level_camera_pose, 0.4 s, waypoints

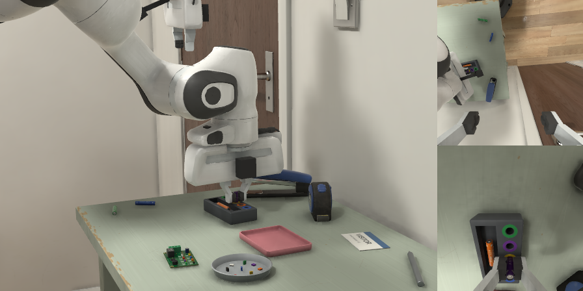R 24 378 1357, 0 100 0, 89 0 46, 8. L -76 98 1551, 0 100 0, -27 0 96, 80. Camera 1217, -1 20 98, 100 3 0
R506595589500600500589500546008 L481524638500600500473500596080

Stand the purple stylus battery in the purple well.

R506588589500600500589500546000
